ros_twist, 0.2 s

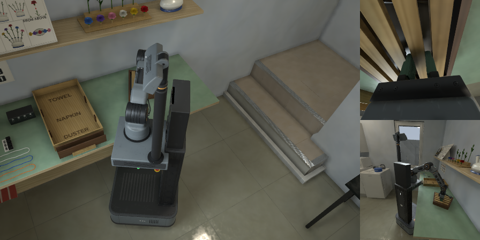R 30 -528 59, 0 -1 -100, -99 -13 0, 25. Base. Camera -69 1021 1534, -7 -64 -77, -99 -3 11

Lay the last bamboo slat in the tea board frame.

twist: {linear: {x: 0.000, y: 0.000, z: 0.000}, angular: {x: 0.00, y: 0.00, z: 0.00}}
gripper: {position: 0.040}
cmd_vel: {linear: {x: 0.000, y: 0.000}, angular: {z: 0.00}}
